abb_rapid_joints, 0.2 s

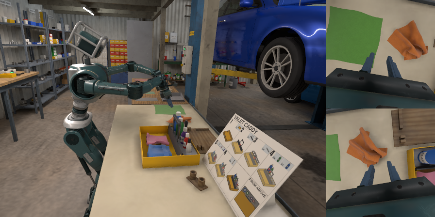R joints 88 25 -83 82 69 -83 50, 603 -106 164, 39 0 -92, 10 -99 4, 36. L joints 101 27 -103 82 -97 71 -128, 604 124 161, 38 0 -93, -9 -100 -3, 36. Torso joints 406. Base. Camera 306 -1448 588, 17 93 -31, 99 -16 4
T_ROB_R: MoveAbsJ [88.3,25.3,-83.0,81.6,68.7,-82.9,50.2], vmax, fine, tool0;
T_ROB_R: g_MoveTo 36.3;
T_ROB_L: MoveAbsJ [101.3,26.9,-103.1,81.8,-97.3,70.7,-128.0], vmax, fine, tool0;
T_ROB_L: g_MoveTo 36.0;
Set_torso [406.0];
Set_base [0.0,0.0,0.0];

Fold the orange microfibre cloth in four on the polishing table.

T_ROB_R: MoveAbsJ [88.3,25.2,-83.0,81.5,68.7,-82.9,50.1], vmax, fine, tool0;
T_ROB_L: MoveAbsJ [98.9,24.9,-103.1,78.6,-98.6,67.0,-132.2], vmax, fine, tool0;
T_ROB_L: g_MoveTo 33.0;
Set_base [0.0,0.2,0.0];
